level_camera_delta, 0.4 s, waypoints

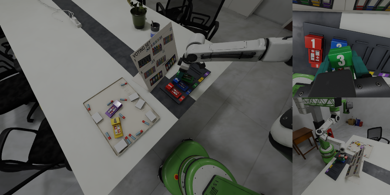R 241 547 436, 0 100 0, 44 0 90, 51. Base. Head -42 65. Camera 657, 0 91 42, 100 0 0

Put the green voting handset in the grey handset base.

R553539547500541500488 B500500500 E500499
